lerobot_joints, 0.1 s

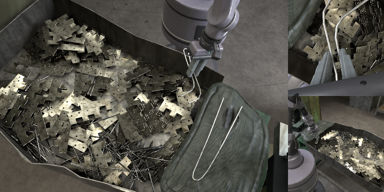R joints 19 28 124 -37 27 -1, 398 -180 187, 6 -22 -97, 4 -97 23, 18. Torso joints 14. Camera 953 -524 1042, -50 14 -86, 25 97 1
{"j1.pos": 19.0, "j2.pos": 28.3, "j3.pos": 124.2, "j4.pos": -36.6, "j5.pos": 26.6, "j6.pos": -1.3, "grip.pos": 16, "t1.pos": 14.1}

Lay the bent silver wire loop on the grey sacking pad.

{"j1.pos": 17.5, "j2.pos": 30.2, "j3.pos": 119.9, "j4.pos": -33.5, "j5.pos": 29.4, "j6.pos": -2.6, "grip.pos": 0, "t1.pos": 14.1}
